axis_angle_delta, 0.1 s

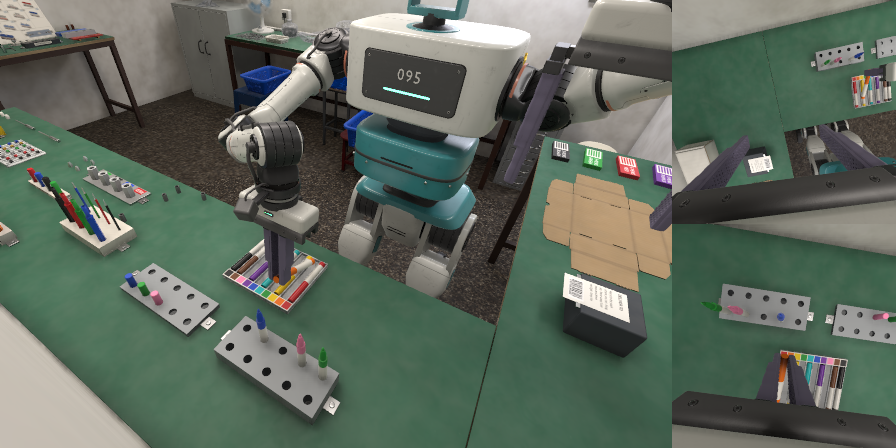R 487 -54 130, 10 0 -99, 6 -100 1, 14. L 379 311 413, 0 0 -100, 0 -100 0, 128. Base. Camera 769 252 604, -64 -42 -65, -57 82 3

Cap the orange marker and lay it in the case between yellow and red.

right position: -1.5 -1.3 -3.5; rotation: -0.03 1.00 0.00 9.0; gripper: 0.0
left position: 0.0 0.0 0.0
base: 0.0 0.0 0.0
